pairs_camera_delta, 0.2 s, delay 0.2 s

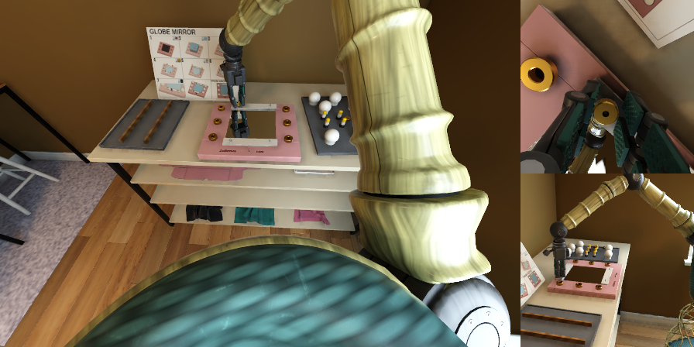R -104 -332 843, -1 61 79, 90 -35 28, 28. Base. Head -19 52. Camera 521, 0 -61 -79

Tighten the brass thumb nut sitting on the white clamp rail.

position x=-1 y=+2 z=-1 grip=-12 | base forward=+0 left=+0 turn_left=+0.0 | head pan=+0.1 tilt=+0.0
